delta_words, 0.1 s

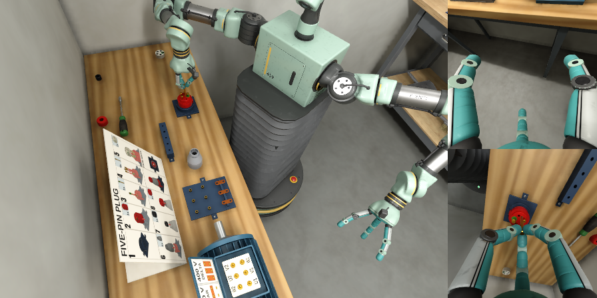R -116 824 849, 0 100 -1, -99 0 -13, 4, tips 0 -10 146, 8 5 146, -9 5 146. L 518 924 261, -53 64 -55, -83 -24 50, 142, tips 0 82 147, 71 -41 147, -71 -41 147. Base. Camera 992, 5 84 55, 100 -6 0

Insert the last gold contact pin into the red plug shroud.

R right 3 down 4 away 12 tipaway 0 close 4t500511494i486492491m514492491 L right 0 tipaway 0 B500500500
